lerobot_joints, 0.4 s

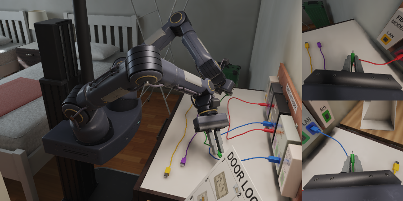R joints 0 52 33 95 89 -86 129, 551 -172 80, 38 -60 -71, -84 -54 0, 11. L joints 9 46 36 97 85 -86 122, 564 243 115, 38 63 -67, 85 -52 0, 11. Torso joints 404. Base. Camera 547 -897 610, -27 85 -44, 95 30 0
{"right_j1.pos": 0.3, "right_j2.pos": 52.0, "right_j3.pos": 33.1, "right_j4.pos": 95.3, "right_j5.pos": 88.7, "right_j6.pos": -86.4, "right_j7.pos": 128.8, "right_grip.pos": 10, "left_j1.pos": 9.2, "left_j2.pos": 45.7, "left_j3.pos": 36.1, "left_j4.pos": 96.6, "left_j5.pos": 84.9, "left_j6.pos": -85.7, "left_j7.pos": 121.9, "left_grip.pos": 10, "t1.pos": 404.1, "forward.pos": 0.0, "left.pos": 0.0, "turn_left.pos": 0.0}

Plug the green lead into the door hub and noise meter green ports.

{"right_j1.pos": 8.1, "right_j2.pos": 42.8, "right_j3.pos": 37.1, "right_j4.pos": 102.0, "right_j5.pos": 83.0, "right_j6.pos": -74.1, "right_j7.pos": 113.6, "right_grip.pos": 0, "left_j1.pos": 3.5, "left_j2.pos": 45.5, "left_j3.pos": 40.8, "left_j4.pos": 97.2, "left_j5.pos": 83.1, "left_j6.pos": -82.2, "left_j7.pos": 112.7, "left_grip.pos": 0, "t1.pos": 403.7, "forward.pos": 0.1, "left.pos": 0.0, "turn_left.pos": 0.0}
